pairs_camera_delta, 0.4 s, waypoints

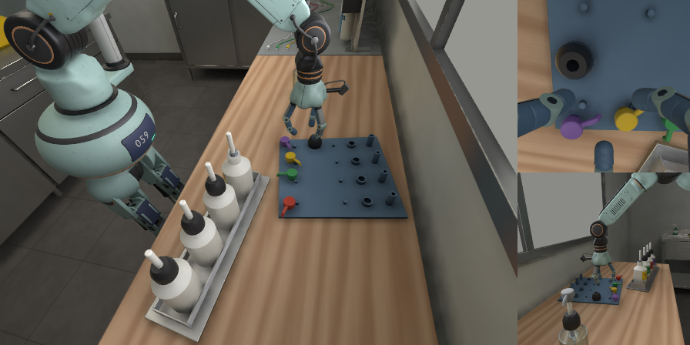R 139 -124 723, 9 71 69, -50 64 -59, 55, tips 0 -35 146, 31 18 146, -30 18 146. Base. Camera 556, -10 -67 -73

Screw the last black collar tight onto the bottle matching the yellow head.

position x=+32 y=-15 z=+30 rotation rx=-0.7 ry=-4.8 rz=-5.0 thumb thumb_x=+0 thumb_y=+0 thumb_z=+0 index index_x=+1 index_y=+0 index_z=+0 middle middle_x=+0 middle_y=+0 middle_z=+0
